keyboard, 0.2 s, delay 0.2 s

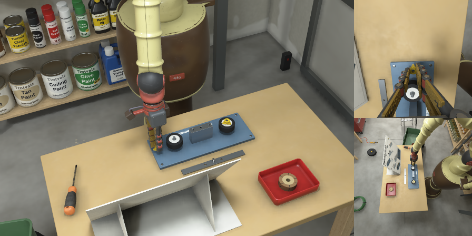R -110 1116 1019, 0 100 -2, -38 2 93, 17. Base. Camera 1166, -3 70 72, 100 4 0

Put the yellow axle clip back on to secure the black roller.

> d21 r14 w7 x17
